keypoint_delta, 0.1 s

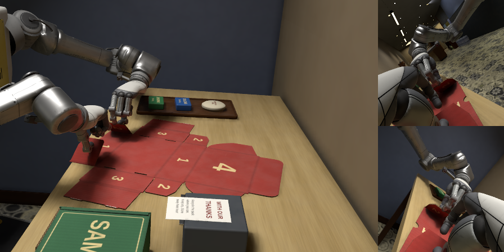R -223 427 996, 11 91 40, 25 -42 87, 11, tips 17 32 122, 18 73 124, 7 47 80, -11 44 71. L -184 427 1130, -12 91 -40, 25 42 87, 9, tips 17 -35 121, 18 -73 124, 7 -47 80, -11 -43 72. Base. Camera 473, 2 35 94, 100 -6 0

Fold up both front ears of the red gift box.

R501520508501501497503496506t499494501i500500499m500500500r500500500 L496520491503502506500497495t499507501i500500500m500500500r500501500 B500500500
